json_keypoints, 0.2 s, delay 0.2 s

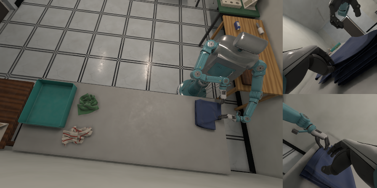R 392 129 938, 17 25 -95, 93 28 23, 46, tips 15 16 124, 21 77 125, 4 77 125. L 529 205 858, 23 -60 -77, -27 71 -64, 4, tips 15 -38 124, 21 -56 125, 4 -57 125. Base. Camera 1213 -471 2195, -37 -12 -92, -44 89 6
{"right": {"points": [371.8, 99.0, 1052.7, 361.1, 119.5, 930.4, 422.4, 138.0, 945.9], "thumb": [14.8, 16.5, 124.2], "index": [21.5, 77.5, 125.2], "middle": [4.0, 77.3, 125.3]}, "left": {"points": [501.8, 277.6, 950.1, 525.8, 213.9, 850.5, 532.3, 196.8, 865.9], "thumb": [15.1, -37.5, 124.0], "index": [21.1, -56.4, 125.0], "middle": [3.9, -56.6, 124.9]}, "base": [0.0, 0.0, 0.000]}

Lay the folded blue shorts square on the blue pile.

{"right": {"points": [371.9, 99.0, 1052.7, 361.0, 119.4, 930.4, 422.6, 138.0, 946.0], "thumb": [14.9, 16.2, 124.2], "index": [21.4, 77.6, 125.2], "middle": [4.1, 77.4, 125.2]}, "left": {"points": [510.1, 254.6, 966.9, 524.0, 217.8, 852.8, 532.4, 195.7, 863.9], "thumb": [15.1, -35.5, 123.9], "index": [21.1, -57.6, 125.0], "middle": [3.9, -57.7, 124.9]}}
